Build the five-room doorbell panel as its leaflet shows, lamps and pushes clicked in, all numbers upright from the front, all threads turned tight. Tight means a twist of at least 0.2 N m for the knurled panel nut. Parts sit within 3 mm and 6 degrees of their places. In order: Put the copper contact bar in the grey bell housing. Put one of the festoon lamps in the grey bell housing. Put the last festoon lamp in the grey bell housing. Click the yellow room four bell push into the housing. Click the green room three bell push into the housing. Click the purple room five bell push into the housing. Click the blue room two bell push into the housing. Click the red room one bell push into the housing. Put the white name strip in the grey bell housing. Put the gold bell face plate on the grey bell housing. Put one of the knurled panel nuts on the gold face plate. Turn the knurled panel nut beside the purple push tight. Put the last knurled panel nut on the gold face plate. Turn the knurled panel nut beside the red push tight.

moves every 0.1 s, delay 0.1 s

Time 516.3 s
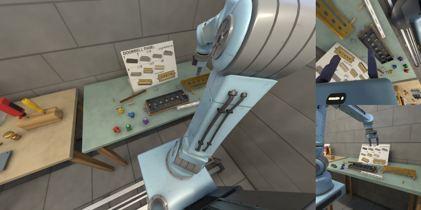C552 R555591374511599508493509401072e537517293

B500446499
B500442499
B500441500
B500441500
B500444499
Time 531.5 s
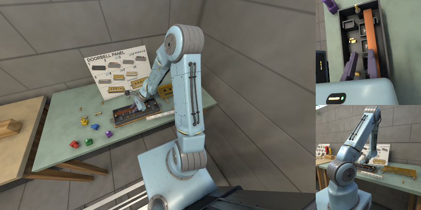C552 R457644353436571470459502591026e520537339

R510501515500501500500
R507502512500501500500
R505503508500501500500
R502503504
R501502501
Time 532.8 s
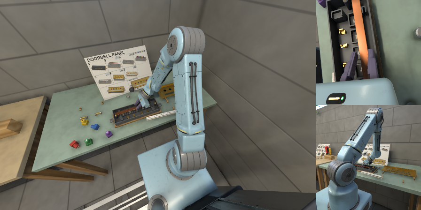C552 R462646360435571471461501592026e523539342

R500505500
R500504500
R501503499
R501502499
R500501500
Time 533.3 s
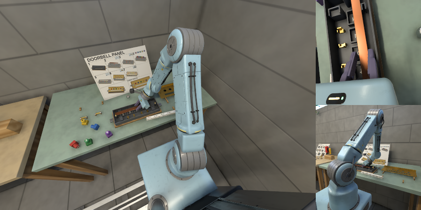C552 R462648360435571471461501592026e522541344

hold
hold
hold
R500500500500500500485
hold
hold
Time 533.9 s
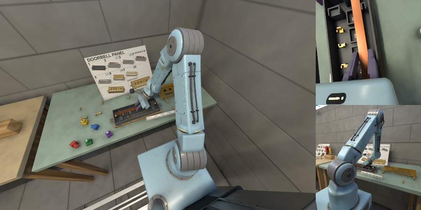C552 R462648360435571471461502592022e522541344

hold
hold
hold
R500498500
R500495500
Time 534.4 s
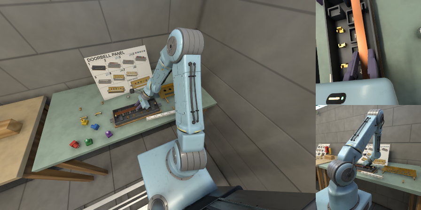C552 R462648360435571471461502592021e522541344

R500489500
R500483500
R500481500
R500485499
R497491498499501501500
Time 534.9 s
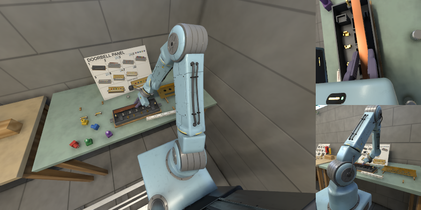C552 R462641360436571472461501592021e523537339

R493495494496503502500
R485495485492507505500
R474495474488512508500
R467494467485515510500
R464494465484516511500
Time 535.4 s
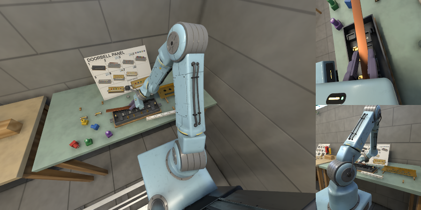C552 R453637351426561472474512596021e522536337

R463493464483516512500e478505501
R461493463482517513500e464504496
R459493462482518513500e462507497
R458493460481519513500
R457492459480520514500
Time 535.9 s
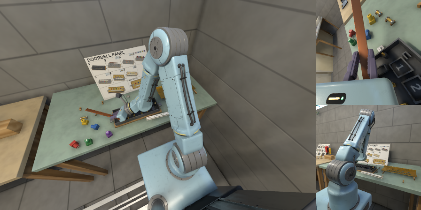C552 R431634331408534484500542591021e508538337

R458492459480520514500
R458493459480520514500
R458494459480520514500
R457494458479520514500
R458493459480520514500e445531477
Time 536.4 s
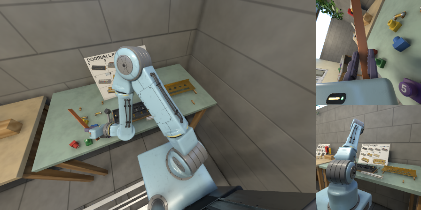C552 R408630308401510513516575564021e480549332

R459493459480520514500
R460494459480520514500e451531465
R461494457480519514500e455538470
R461495458480519513500e459546475
R462497461481519512500e463546470
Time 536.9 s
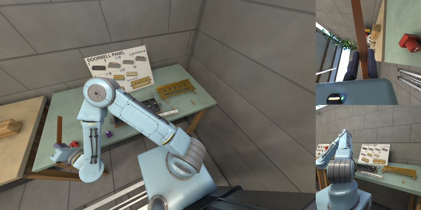C552 R386627286413498549511596524021e453568317

R469502468484516511500
R478509476489511509500
R487516485494506505500
R494521494497502502500
R499519499
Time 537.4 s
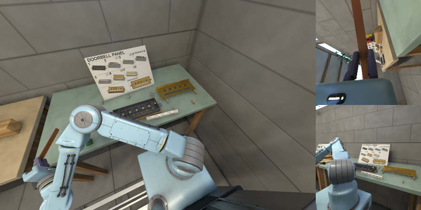C552 R373632273426500567500600500021e439585301

R500512500
R500506499
R500502500
hold
hold
hold
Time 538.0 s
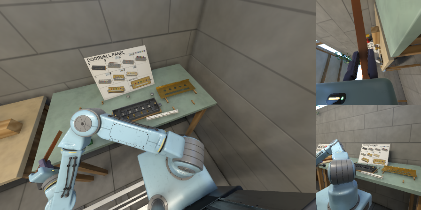C552 R373637273426500567500600499021e437590300

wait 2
R500503500501501500500
R500508500
R500517499
R500523499
R499526499
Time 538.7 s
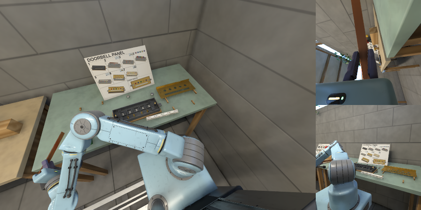C552 R373642272427500568500600500021e436592299

R499525499
R500519500
R500511500
R500504500
hold
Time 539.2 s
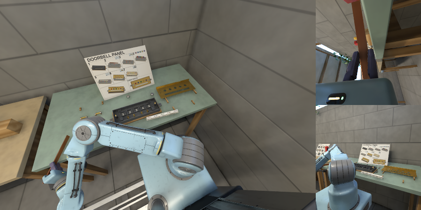C552 R373652272427500568500600500021e434600296

R500500500
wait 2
R500500500
R500501500
R500502500
R500502500
R500502500
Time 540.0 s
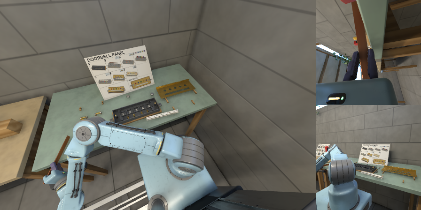C552 R373653272427500568500600500021e433602296

R500502500
R500502500
R500502500
R500502500
R500502500
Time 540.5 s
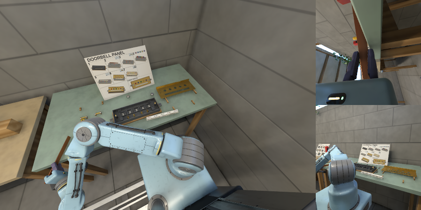C552 R373654272427500568500600500021e433602296

R500502500
R500502500
R500500500
hold
hold
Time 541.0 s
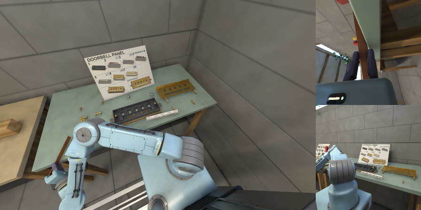C552 R373655272427500568500600500021e433603296

hold
hold
hold
R500500500500500500512
hold
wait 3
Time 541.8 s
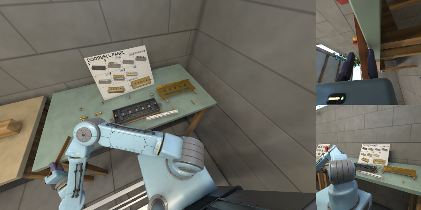C552 R373655272427500568500600500033e433603296

R500501500
hold
R501502500
R501502499
R503502497
R506501494
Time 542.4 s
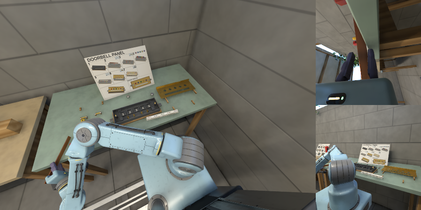C552 R373655272427500568500600500033e433603296

R509500491
R511499490
R509495492
R506491494
R503483497
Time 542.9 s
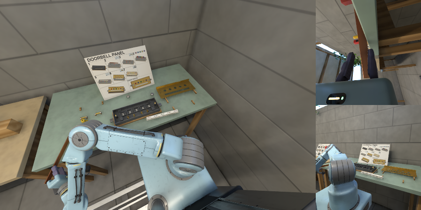C552 R377655268426500568500600500033e433600291

R501473499
R500464500
R500461500
R500463500
R500469500
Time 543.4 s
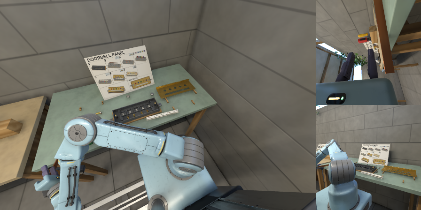C552 R378639267427500568500600500033e436588293

R500478500
R500486500
hold
R500499500
hold
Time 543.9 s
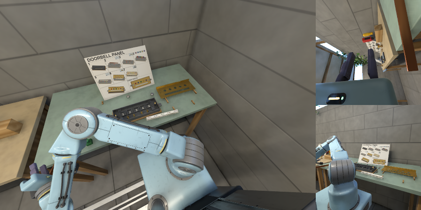C552 R378628267427500568500600500033e439581295

hold
R500495500500500500485
R500489500
R500480500501499500500
R499475500502498500500
R498479501506494500500
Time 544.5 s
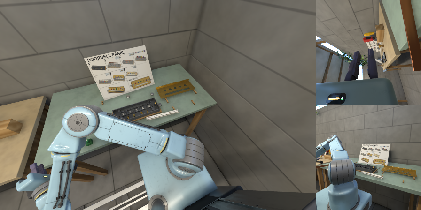C552 R378624267426499567500600501018e440579296

R496488501511489500500
R493494501517483501500
R492499501520480501500e506500521
R492502501522478501500e508500526
R493502501523477501500e510500529
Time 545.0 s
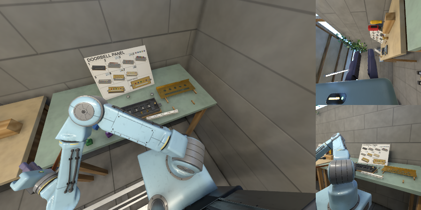C552 R375617267413485546496597524018e444575304

R493502501523477500500
R493503500523477500500
R494503500522477501500
R495504500522477501500
R495504500523477500500
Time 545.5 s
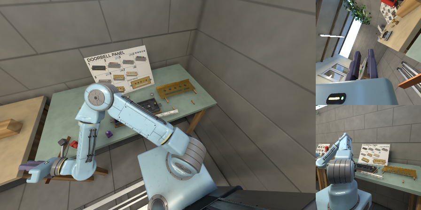C552 R372619267404473496476578557018e450575320

R495504500522477500500
R496505501522477500500
R496506501523477500500
R496506501523477500500
R497506502523477500500
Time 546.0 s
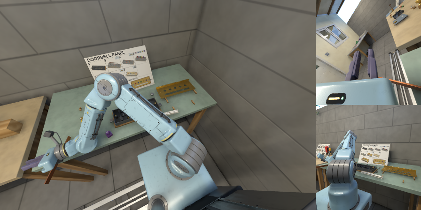C552 R369622267419487442444547568018e458569328

R497506503522478500500e501490490
R497506503522479500500e494485474
R497505501522478500500e490487469
R498506503523477500500e489495474
R499508504523477500500e488502479
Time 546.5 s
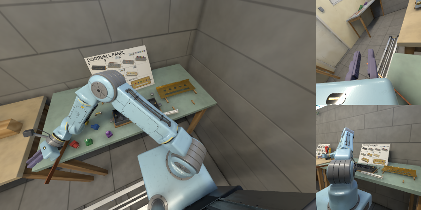C552 R368625268446514417420522555018e457564320

R499508504523478501500
R498507504523477501500
R498507505522478500500
R498507505521479500500
R499507505520480500500
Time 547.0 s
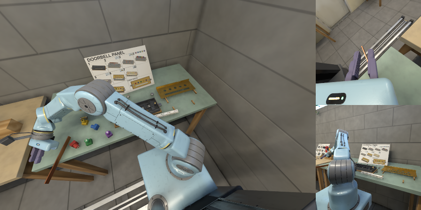C552 R367628271483551415402503522018e450567309

R499506504516484500500
R499505502511489501500
R500504501505495501500
R500503500502498500500
R500502500
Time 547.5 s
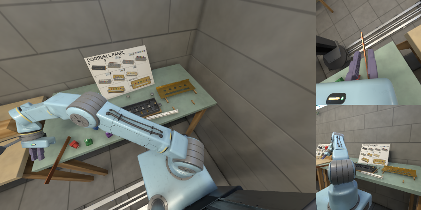C552 R366631274502571429400500497018e444573302

R500501500
hold
hold
hold
R501503501
R502508502
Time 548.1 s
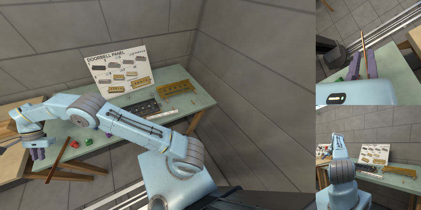C552 R367632274503571430400500496018e444574301

R503514504500501500500
R505519506
R506521507499501500500
R506522507
R506521507
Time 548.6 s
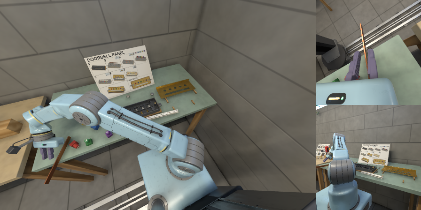C552 R369641276502570429400500498018e444575304

R505518506
R504513504
R502508502
R501504501
hold
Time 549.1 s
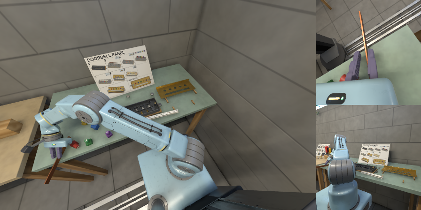C552 R371649279502570429400500498018e444577307

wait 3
R500500500
R501501500
R502502500
R502503500
R502503500
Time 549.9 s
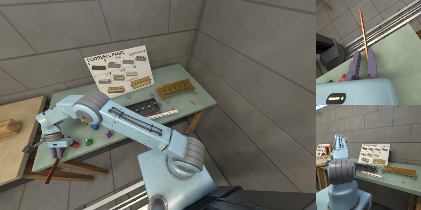C552 R372649279502570429400500498018e444577307

hold
R501500500
hold
hold
hold
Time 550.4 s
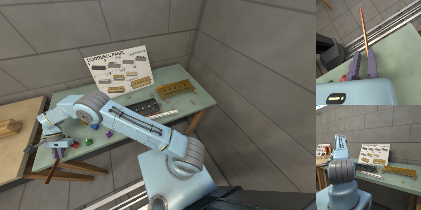C552 R372650279502570429400500498018e444577307

R500500500501500500482
hold
hold
hold
hold
hold
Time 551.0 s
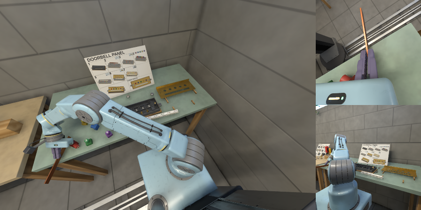C552 R372650279502571430400500498003e444576307

R500498500
R500492500
R500482500
R500471500
R504466503499501500500
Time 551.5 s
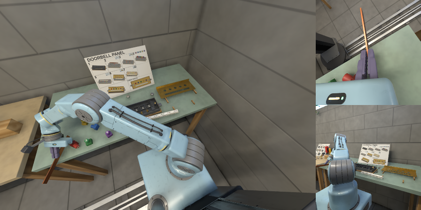C552 R372646279502571430400500498003e445574307

R510466509499504500500
R519475518500508500500
R530485528500512500500
R538493535500514500500
R542497540500516499500
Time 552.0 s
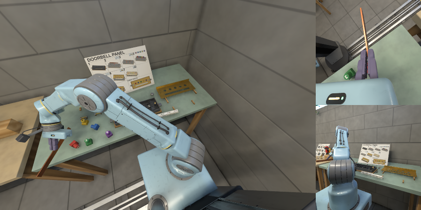C552 R380632286493571430400500510003e456558310

R544499541500517499500
R544500541500517500500
R544500541500517500500
R544500541499517499500
R544500542499518499500
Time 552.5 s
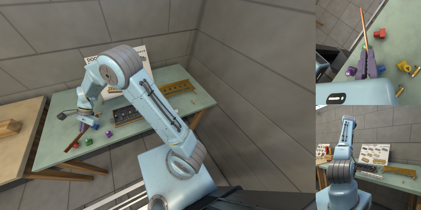C552 R404631309471571436409500541003e477542317

R543500541500517500500
R544499540500517500500
R544499542500517499500
R545500543500517499500
R544500541500517500500
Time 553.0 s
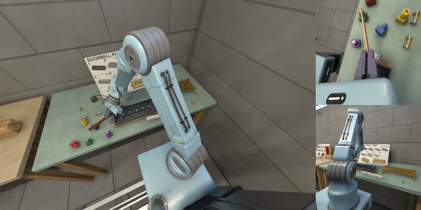C552 R429631332452571448428501569003e495534322

R544500541500517500500
R545500542500517500500
R540502537500516500500
R533503531500513500500
R523509522500509500500
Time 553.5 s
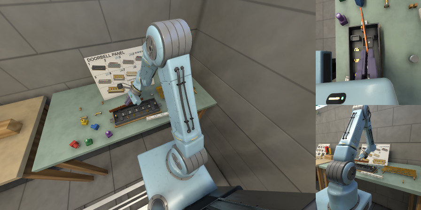C552 R452631354438571466454501589003e508531326

R513517513500505500500
R505519504
R501515501
R500509500
hold
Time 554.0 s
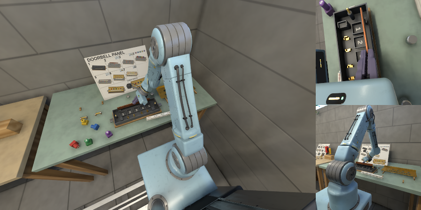C552 R459639361435571472461501592003e509535333

hold
hold
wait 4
R501500500500501499500
R501501501
R502502501501500499500
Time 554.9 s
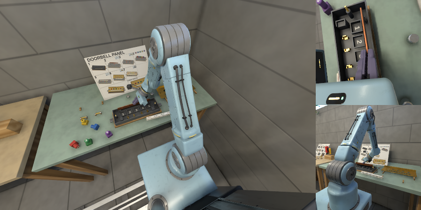C552 R459640361436571472462502593003e509535333

R502503501
R501503500501500499500
R501503500
hold
R500501501
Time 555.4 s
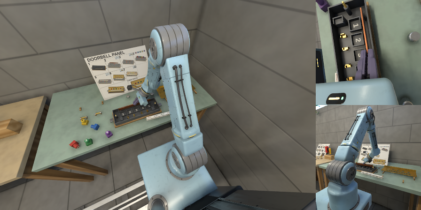C552 R460642361436572473462501592003e509536333

hold
R500501499
R500501498
R499501499
R498501500
